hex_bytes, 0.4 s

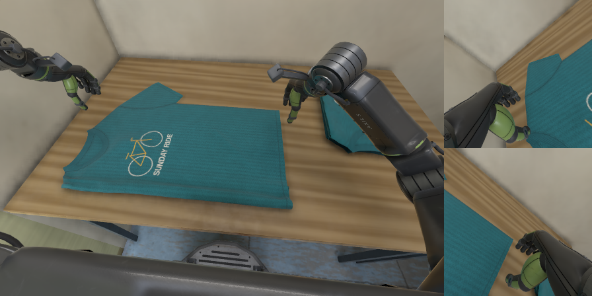R 199 377 406, 0 100 0, 10 0 100, 57, tips 15 11 124, 21 83 125, 4 83 125, -13 83 121, -27 86 110. L -413 376 459, 0 100 -1, -9 -1 -100, 57, tips 15 -11 125, 21 -83 125, 4 -83 125, -13 -83 122, -28 -85 109. Base. Head 6 54. Camera 505, 0 81 58, 100 0 0

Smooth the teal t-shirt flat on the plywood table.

81C84C8C680080080067D8008008008008008008008008008008008008008008008027AC8CB81F81C801678800800800800800800800800800800800800800800800800800800800800
